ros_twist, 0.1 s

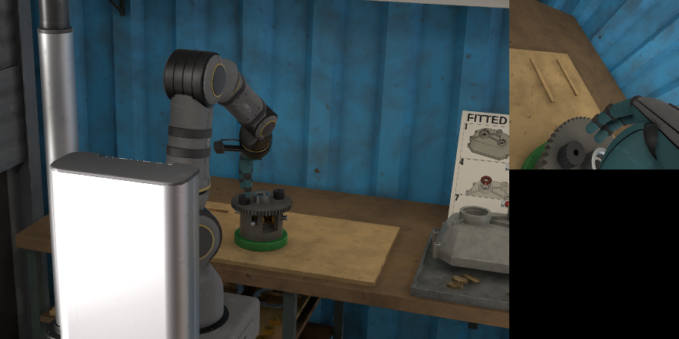R 470 31 144, 0 0 -100, 93 37 1, 47, tips 12 10 104, 21 70 105, 5 69 105. Base. Camera -1179 -529 760, 90 30 -31, 32 -95 2

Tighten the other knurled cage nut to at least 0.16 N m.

twist: {linear: {x: 0.011, y: -0.167, z: 0.135}, angular: {x: 0.00, y: 0.00, z: 0.00}}
gripper: {position: 0.059}
thumb: {thumb_x: 0.000, thumb_y: 0.000, thumb_z: 0.000}
index: {index_x: 0.000, index_y: 0.000, index_z: 0.000}
middle: {middle_x: 0.000, middle_y: 0.000, middle_z: 0.000}
cmd_vel: {linear: {x: 0.000, y: 0.000}, angular: {z: 0.00}}
